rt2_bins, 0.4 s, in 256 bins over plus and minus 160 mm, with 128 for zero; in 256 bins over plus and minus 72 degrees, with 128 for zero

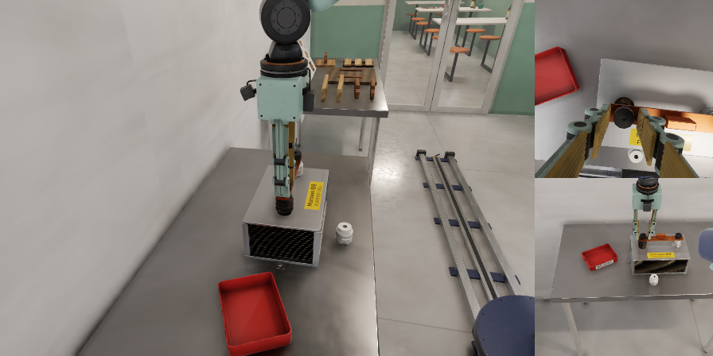R 896 256 199, 0 0 -100, -2 -100 0, 43. Camera 771 916 599, 21 -84 -51, -97 -22 -3

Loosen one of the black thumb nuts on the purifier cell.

0 128 128 128 128 128 65 193
